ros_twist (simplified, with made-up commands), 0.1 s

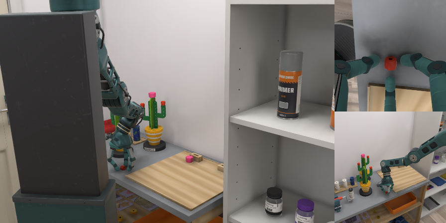R 497 14 19, -3 -5 -100, 49 -87 3, 40, tips 0 -28 152, 24 14 153, -25 14 153. Base. Camera -955 -390 724, 94 14 -30, 13 -99 -3

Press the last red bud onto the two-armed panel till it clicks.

twist: {linear: {x: -0.003, y: -0.003, z: -0.011}, angular: {x: 0.00, y: 0.00, z: 0.00}}
gripper: {position: 0.034}
thumb: {thumb_x: 0.000, thumb_y: 0.040, thumb_z: 0.000}
index: {index_x: -0.036, index_y: -0.020, index_z: 0.000}
middle: {middle_x: 0.033, middle_y: -0.022, middle_z: 0.000}
cmd_vel: {linear: {x: 0.000, y: 0.000}, angular: {z: 0.00}}
